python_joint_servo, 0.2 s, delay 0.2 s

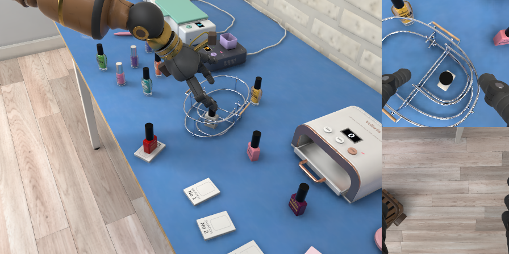R joints 44 8 76 21 -109 46, 692 -246 365, 18 23 -96, 75 -67 -2, 126, tips 0 -75 145, 23 74 147, 0 74 147, -23 74 147. L joints -1 38 74 -154 40 -76, 549 595 111, 57 25 -79, 32 -94 -7, 75, tips 0 47 145, 23 -97 134, 0 -46 147, -23 -97 134. Torso joints 915. Camera 699 -84 628, -20 71 -68, 95 30 3
right.servo_j([0.766, 0.134, 1.330, 0.363, -1.908, 0.800])
right.gripper.move(0.126)
right.move_thumb(0.000, -0.075, 0.145)
right.move_index(0.023, 0.074, 0.147)
right.move_middle(0.000, 0.074, 0.147)
right.move_ring(-0.023, 0.074, 0.147)
left.servo_j([-0.011, 0.669, 1.289, -2.680, 0.698, -1.319])
left.gripper.move(0.075)
left.move_thumb(0.000, 0.047, 0.145)
left.move_index(0.023, -0.097, 0.134)
left.move_middle(0.000, -0.046, 0.147)
left.move_ring(-0.023, -0.097, 0.134)
torso.move(0.915)

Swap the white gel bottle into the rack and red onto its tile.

right.servo_j([0.766, 0.134, 1.329, 0.363, -1.907, 0.800])
left.servo_j([-0.190, 0.866, 1.627, -2.658, 0.839, -1.056])
left.gripper.move(0.080)
left.move_thumb(0.000, 0.049, 0.145)
left.move_index(0.023, -0.102, 0.129)
left.move_middle(0.000, -0.048, 0.147)
left.move_ring(-0.023, -0.102, 0.129)
